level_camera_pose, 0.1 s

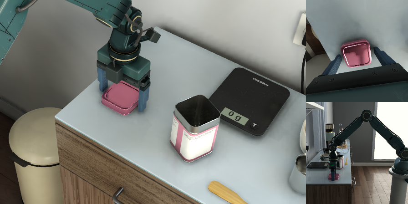R -15 835 821, 0 100 0, 83 0 -55, 98. Camera 850, 5 72 69, 100 -7 0
R496709455500600500583500445098

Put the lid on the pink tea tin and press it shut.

R496709455500600500583500445064
